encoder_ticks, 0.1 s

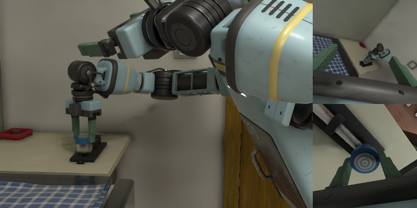R joints 101 50 -64 87 -102 103 162, 564 -347 920, 0 0 -100, -78 63 0, 56. L joints 41 96 12 129 -37 23 -6, 446 242 1247, 59 -80 -7, -71 -56 42, 110. Torso joints 390. Base. Camera 417 993 1248, -6 -98 -16, -100 6 0
3203,2612,1325,3034,892,3220,3893,56,2520,3139,2185,3512,1632,2311,1980,110,390,0,0,2048

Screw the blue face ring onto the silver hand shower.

3203,2612,1321,3036,888,3219,3860,71,2521,3139,2184,3512,1632,2311,1981,110,390,0,0,2048
